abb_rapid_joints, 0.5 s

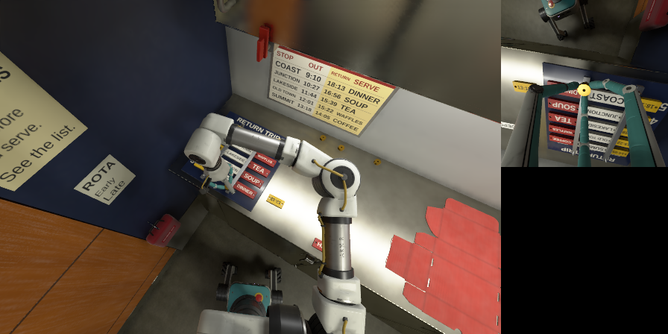R joints 120 3 -90 80 -76 101 -146, 501 124 67, 3 -13 -99, 73 68 -6, 23, tips 0 -18 199, 16 8 199, -15 9 199. Torso joints 200. Base. Camera 217 4 819, 45 5 -89, 10 -99 0
MoveAbsJ [119.5,3.3,-89.7,80.4,-76.0,101.0,-146.2], vmax, fine, tool0;
g_MoveTo 23.4;
Set_thumb [0.0,-18.5,198.9];
Set_index [16.0,8.4,198.6];
Set_middle [-15.4,8.8,199.1];
Set_torso [200.1];
Set_base [0.0,0.0,0.0];

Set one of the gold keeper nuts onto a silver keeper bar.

MoveAbsJ [119.3,3.3,-89.9,80.9,-76.2,100.7,-145.7], vmax, fine, tool0;
g_MoveTo 8.4;
Set_thumb [0.0,-14.7,197.8];
Set_index [10.7,4.6,196.8];
Set_middle [-11.4,5.8,197.8];
Set_base [0.0,0.1,0.0];
